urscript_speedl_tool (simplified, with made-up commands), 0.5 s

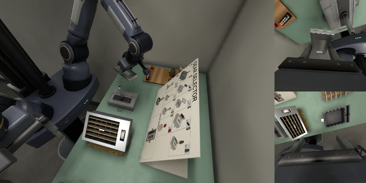R -242 308 79, 0 100 0, -45 0 -89, 110. L -70 422 522, -35 85 40, -76 0 -66, 57. Base. Camera 592, -2 75 66, 100 2 0

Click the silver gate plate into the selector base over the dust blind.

right: speedl(in_tool([0.000, 0.000, 0.000, 0.00, 0.00, 0.00]), a=5)
right: rq_move(0)
left: speedl(in_tool([0.040, 0.090, -0.057, -0.36, 0.00, -0.59]), a=5)
left: rq_move(146)
set_base([0.000, 0.000, 0.000])
